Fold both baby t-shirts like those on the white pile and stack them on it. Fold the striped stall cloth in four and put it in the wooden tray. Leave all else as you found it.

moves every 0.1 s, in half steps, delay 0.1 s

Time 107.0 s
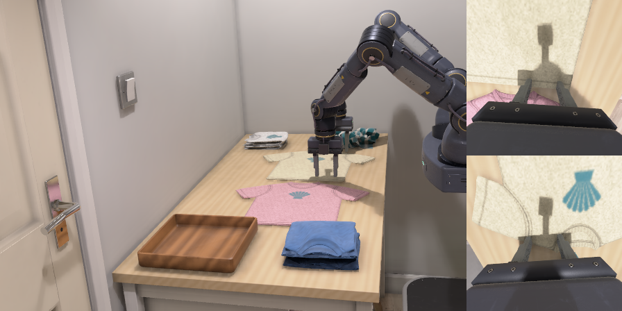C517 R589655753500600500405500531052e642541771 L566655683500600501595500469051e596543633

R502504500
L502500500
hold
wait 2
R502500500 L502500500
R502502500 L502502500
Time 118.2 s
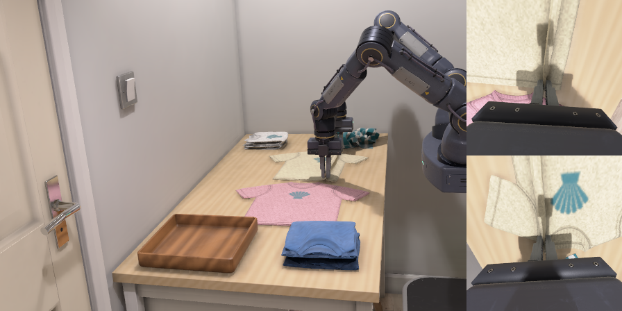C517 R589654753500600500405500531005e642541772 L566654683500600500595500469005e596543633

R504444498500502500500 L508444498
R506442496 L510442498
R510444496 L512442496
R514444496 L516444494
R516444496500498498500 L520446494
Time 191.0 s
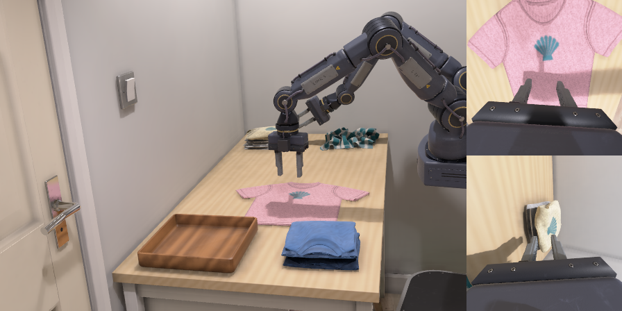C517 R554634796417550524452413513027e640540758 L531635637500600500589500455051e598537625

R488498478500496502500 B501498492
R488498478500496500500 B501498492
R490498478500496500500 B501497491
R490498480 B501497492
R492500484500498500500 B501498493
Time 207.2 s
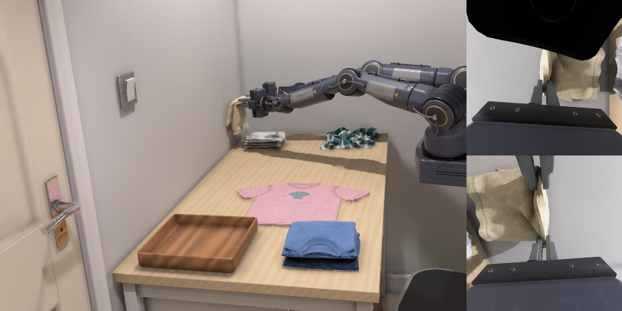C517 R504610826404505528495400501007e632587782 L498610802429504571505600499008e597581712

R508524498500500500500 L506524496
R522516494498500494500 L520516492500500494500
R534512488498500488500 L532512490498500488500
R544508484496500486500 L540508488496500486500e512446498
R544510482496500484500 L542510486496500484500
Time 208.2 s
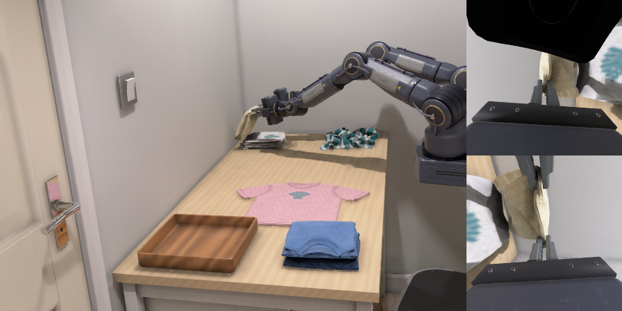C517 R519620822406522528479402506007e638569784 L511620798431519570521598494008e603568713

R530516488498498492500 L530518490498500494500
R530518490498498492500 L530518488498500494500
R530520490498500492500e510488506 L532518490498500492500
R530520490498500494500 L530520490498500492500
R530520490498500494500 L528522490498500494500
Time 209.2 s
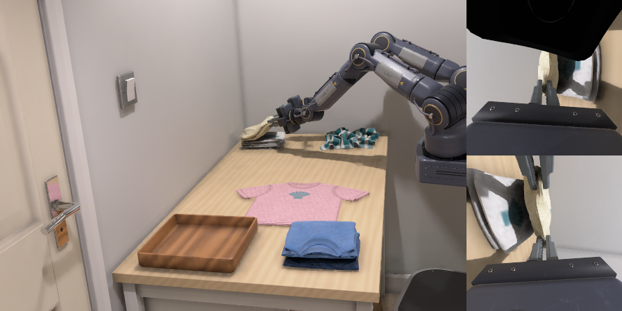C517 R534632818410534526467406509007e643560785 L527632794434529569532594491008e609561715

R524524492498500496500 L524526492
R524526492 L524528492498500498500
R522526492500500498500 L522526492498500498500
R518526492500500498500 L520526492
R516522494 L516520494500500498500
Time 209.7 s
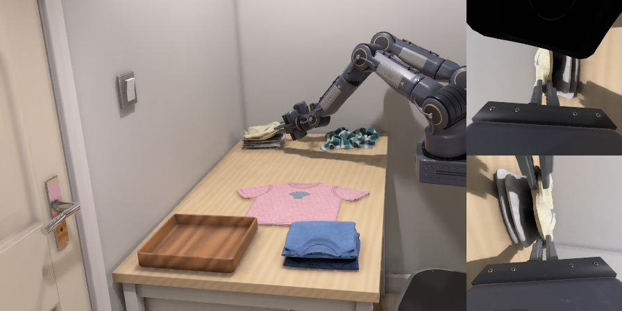C517 R540640816411537526465407510007e643560786 L533640792435532569535593490008e611562717

R512514496500500498500 L510514496
R506508496 L506508498
R502502496
L502500498
R502498498
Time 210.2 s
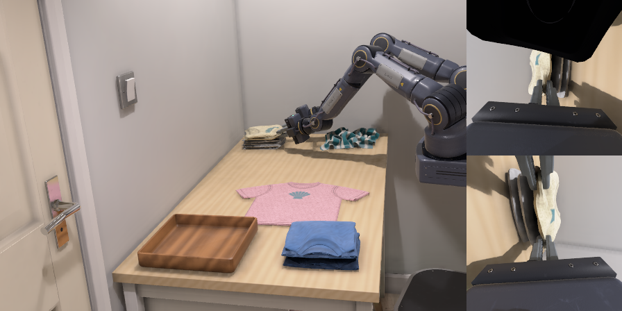C517 R542643815411538526464407510007e643561786 L535643791435533569536593490008e611563718

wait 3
R500498498 L500498498
R500498500
L500498498
hold
hold
R504498496 L500498496
R506498494 L502496494500502498500
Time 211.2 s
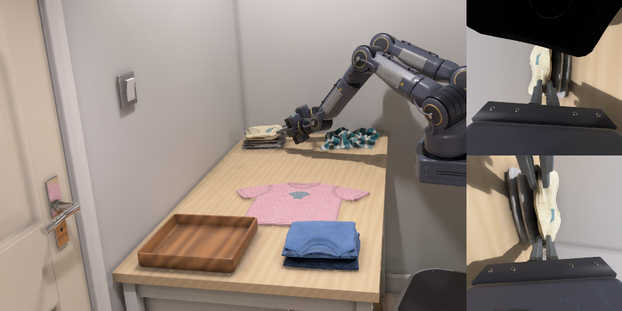C517 R542643816411538526464407510007e643561786 L535643791435533569536593490008e611563718

R508496492 L502496492
R510496490500500500518 L502496492500500500517
R508494494 L504496494
R506494496500500500521 L504494496502500500520
R508494496 L506494494
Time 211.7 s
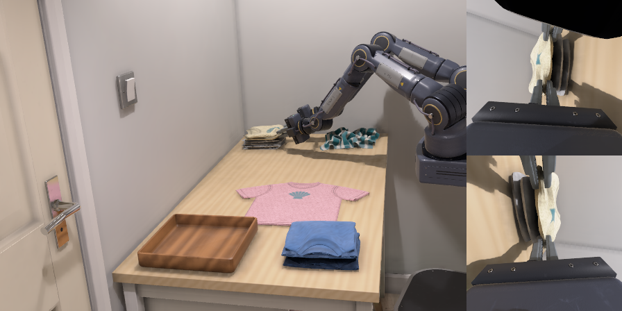C517 R543643814411538526464407510007e643559785 L535643790436533569536593489008e611562717

R512492496 L510494490
R518492494 L516494486
R524494492 L520492482
R526492490 L520492480
R528492490 L522494478
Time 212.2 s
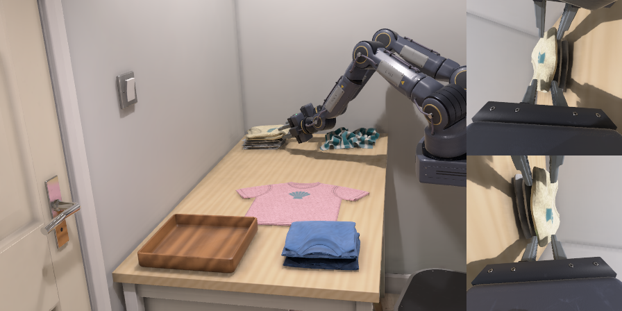C517 R547641813411538526464407510028e645556785 L538641787436533569536593490028e612559716

R526492492e514490508 L520492478
R522492492 L518490480
R518490492 L516490482
R516488490 L514488482498500498500
R516486490498500498500 L514486482498500496500
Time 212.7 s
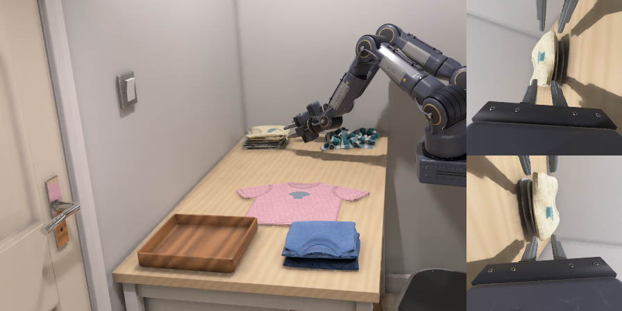C517 R554639811411538526464407510028e649552786 L543639782436533569536593490028e614554715

R516484488498500496500 L514484482498500496500
R514482488498500494500 L514482484498498496500
R512480486498500494503 L514482484498498494503
R510478486498500494500 L512480484498498494500
R510480486500500494500 L510478484498498494500
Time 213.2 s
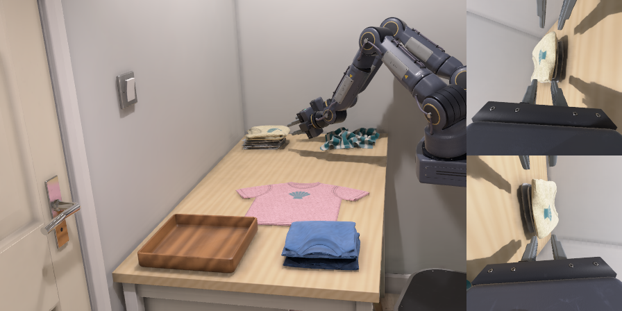C517 R557635808413541525460409512028e652546784 L547635778437537568540591488028e617547711

R508480488500500494500 L508480486496498494500
R506480488498500494500 L508482488498498496503
R504486492 L506486492498498496500
R502490494500500498500 L502492494
R500496498500500498500
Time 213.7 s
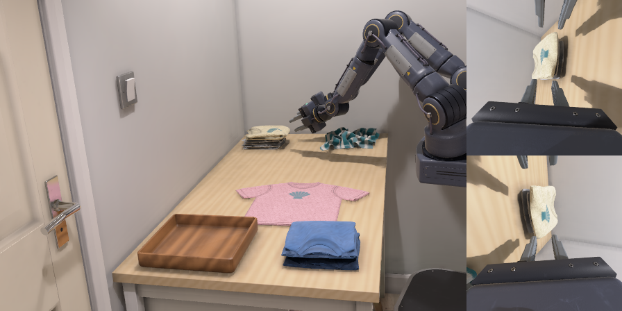C517 R559631806415546525456411513031e655541780 L549631775437542566545588487031e619541707

R500498498
L502498498
hold
B500501501
B499506510
B497514527
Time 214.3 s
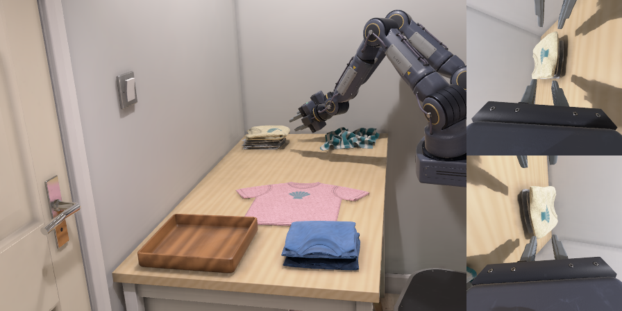C517 R559630805415547525455412513031e655540780 L549630774437542566545588487031e619541706

B494523545
B493529555
B493530556
B493527551
B495521540
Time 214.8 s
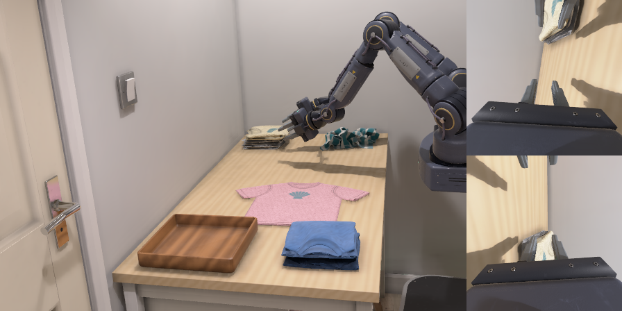C517 R538630769412547510453412506031e637540760 L533630737427542554547588495031e614541682

B497512523
hold
hold
hold
hold
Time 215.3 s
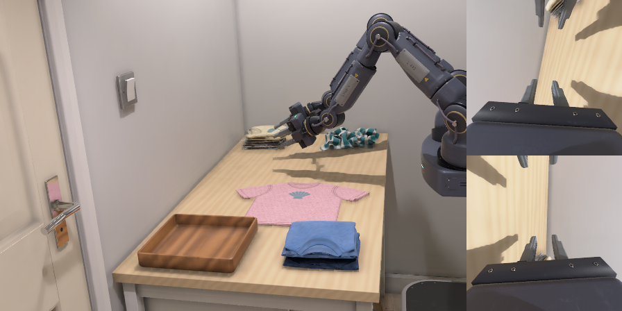C517 R531631752412547504453412502031e630540750 L528630719423542549547588498031e613541670

hold
hold
R502498498 L502498498
R504498494500500498500 L502498490498500498500
R506496490498502496503 L504496478498500496503
R510496480496504492500 L506494460494502492500
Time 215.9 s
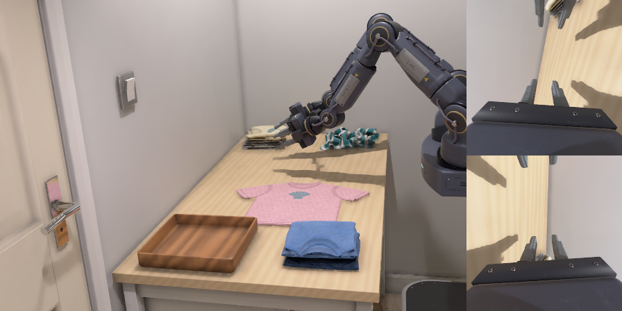C517 R531631752412547504453412502031e630540749 L528630719424543549547588497031e613540670

R514496472496504488504 L506494442492502486504
R518494462494504484500 L508492426490502482500
R522494456494506482507 L510494416488504480506
R522496452494506482500 L510494412488504480500
R522496450494506480500 L510494410488502480500
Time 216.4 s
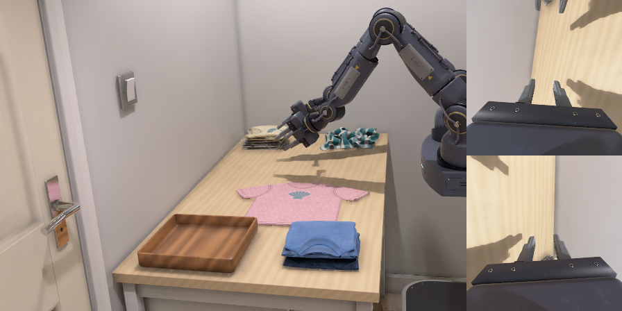C517 R535630744419558505443419509038e632534741 L530629703431556546558580490037e610532653

R522496450494506478500 L510494412488502480500
R522496450494506480504 L510496414488502480504
R522498446496506480500 L510496412486502478500
R524498444496506478500 L512496412486502478500
R524498444496506478500 L512496412488502480500
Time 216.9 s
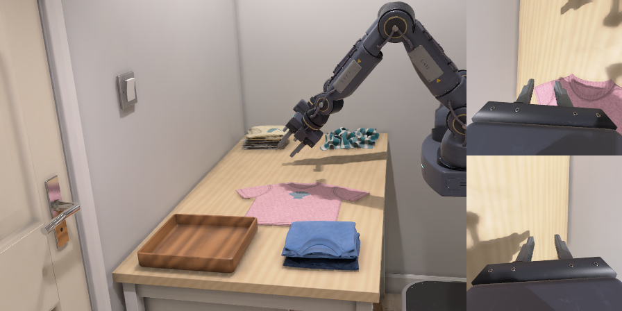C517 R541629730431573505429432516042e635529723 L532628678445573539572566479041e609528624

R524498444496506478503 L512498414488502480503
R524498442496504478500 L512498414488500480500
R526498442498504478500 L512500414488500480500
R526500440498504478500 L512500412488500480500
R524500438498502478503e504512452 L512502414486500480503
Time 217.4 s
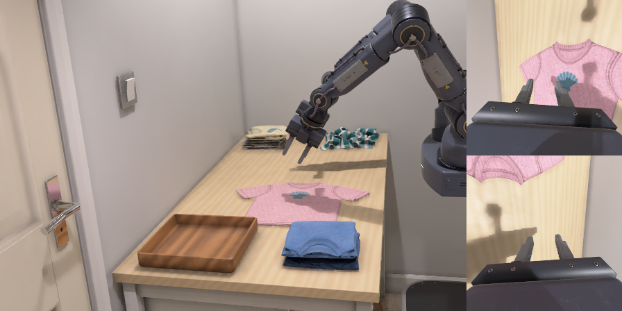C517 R547629714448585505417449522045e638529705 L535628654460587530583548472044e612529603

R528504430496502474500e500516452 L512504410484498480500e506502484
R530508424496502472500 L514508406484496478500e502502490
R530514422498502472500 L514512404484494478500
R530518418498502470500 L514516404482494478500
R530520420496502472500 L514520408482494480500
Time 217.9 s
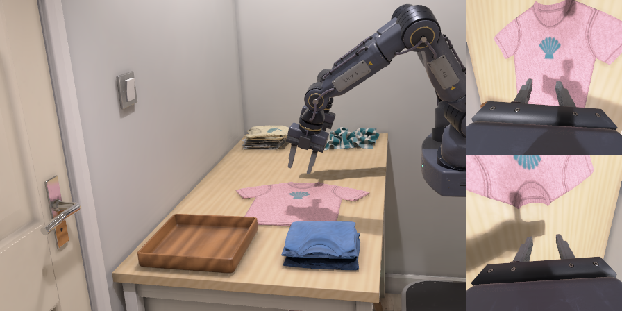C517 R554631694471596504408471525048e638534693 L538630628478596517591526469047e613530597

R528524422496502474503 L514522412484494482503
R526528428496502478500 L514526418486494484500
R522530438496502482500 L510530428488494486500
R518536450496500486500 L508538440492498488500
R514542460498500490500 L508546452496500490500
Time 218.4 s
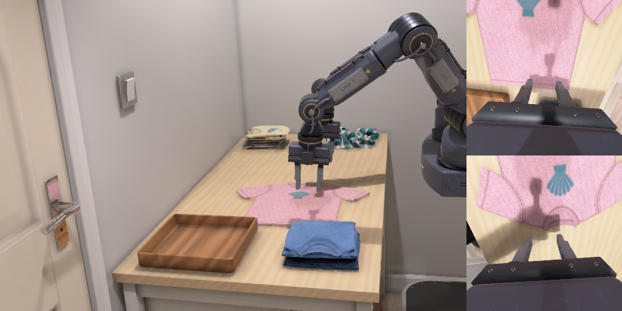C517 R561638673494600502404493528051e633543685 L541637605494600503596506472047e609535594

R510550470498500494500e484540478 L508554462496500494500
R508550480498500496500 L506554474
R506538488 L504540484
R504522496 L502524492500500500500
R504510500 L502510498
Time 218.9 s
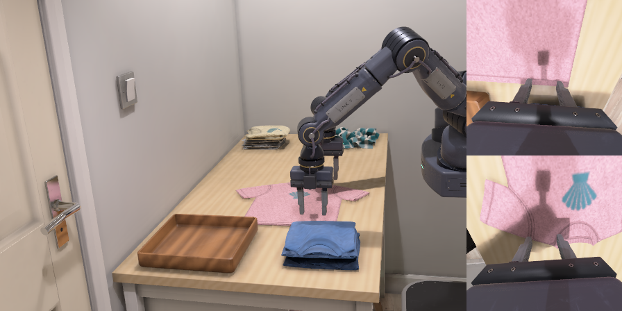C517 R563651665500600501404500528051e629552680 L542651595499600500596501472050e604542591

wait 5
R502498502
L502498502
hold
R502498502
hold
hold
R502502502 L504502502
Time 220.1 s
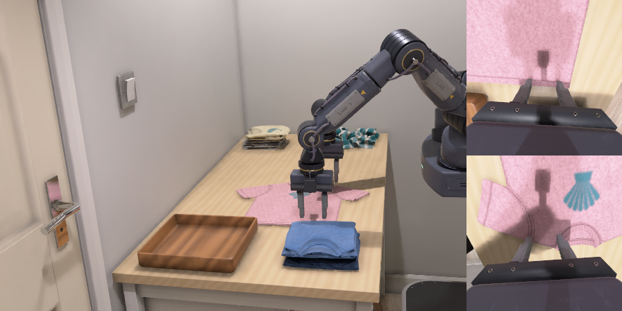C517 R563652665500600500404500528051e628553680 L542652595500600500596500472050e603543591

R502508500 L504506502
R502514500 L504510500500498498500
R502514500 L504514498
R502512500 L504512500
R502508500498500500500 L504508500
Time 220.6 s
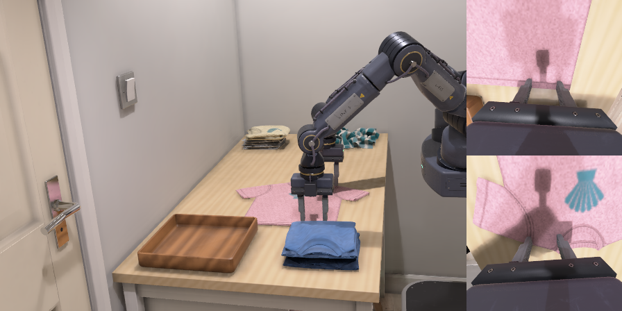C517 R563655665500600500404500528051e628554680 L543656594501600500596499473050e602545591

R502504502
hold
L502498502
R502498500500500500497
R502498500500500500509
hold
R502500502 L502500502
